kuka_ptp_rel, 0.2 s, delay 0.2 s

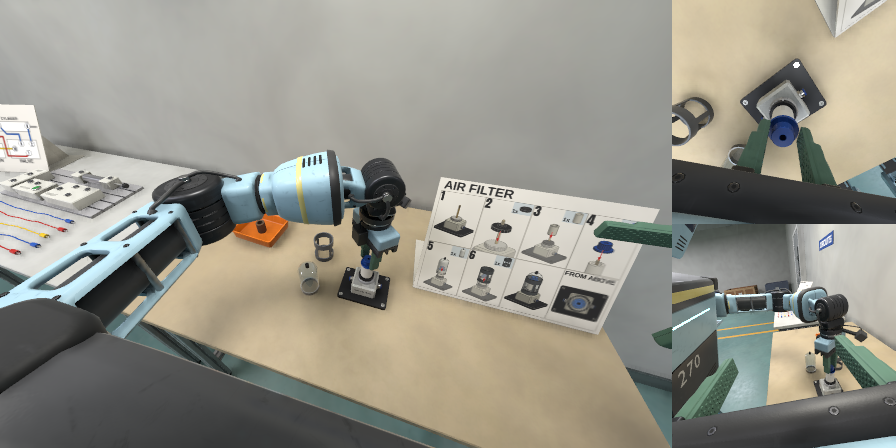R joints 34 43 17 125 -51 79 -40, 342 -231 1226, 6 100 -7, 99 -5 9, 110. L joints 99 16 -84 87 -97 93 20, 492 35 988, 0 0 -100, -77 -63 0, 32. Torso joints 481. Base. Head 15 42. Camera 141 22 1409, 71 20 -67, 26 -96 0

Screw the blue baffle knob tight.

L: PTP_REL {A1 -0.75, A2 -0.16, A3 1.06, A4 -0.06, A5 -0.82, A6 0.79, A7 23.27}
